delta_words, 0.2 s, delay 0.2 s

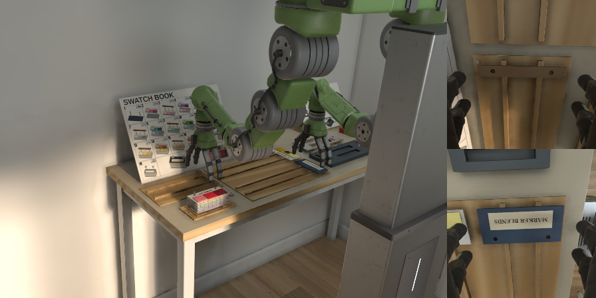R 357 660 1527, -1 100 -1, 60 0 -80, 125, tips 19 -70 147, 18 71 147, -18 70 146, -18 -70 147. L -42 667 1395, 0 100 0, 61 0 -79, 126, tips 18 72 146, 18 -72 147, -18 -71 147, -18 72 147. Base. Camera 711, 2 39 92, 100 -4 0

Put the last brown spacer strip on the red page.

R right 5 down 6 away 4 ccw 1 close 1t500500500i500500500m500500500r500500500 L right 0t500500500i500500500m500500500r500500500 B500500500
